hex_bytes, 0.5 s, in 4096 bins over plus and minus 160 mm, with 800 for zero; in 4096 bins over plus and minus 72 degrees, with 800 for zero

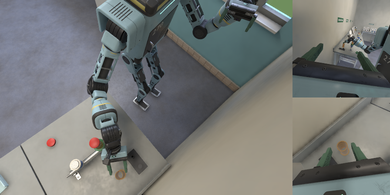R -122 826 -22, 11 69 -71, -99 1 -15, 61. L 405 509 588, -54 7 -84, -83 9 55, 110. Base. Camera 941, 1 92 40, 100 -1 0

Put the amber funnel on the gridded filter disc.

6BD81BA2E7F98067F870F800800800800800800000800800800
